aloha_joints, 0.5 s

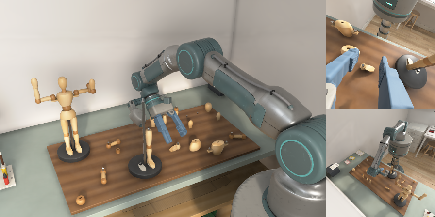R joints -20 74 54 0 98 0, 543 191 74, -68 -25 -69, -34 94 0, 54. Torso joints 269. Camera -488 466 844, 83 -20 -51, -23 -97 0
[-0.355, 1.296, 0.935, 0.005, 1.711, 0.002, 0.60, 0.269]

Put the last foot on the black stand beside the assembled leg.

[-0.352, 1.315, 0.920, 0.003, 1.702, -0.002, 0.60, 0.269]
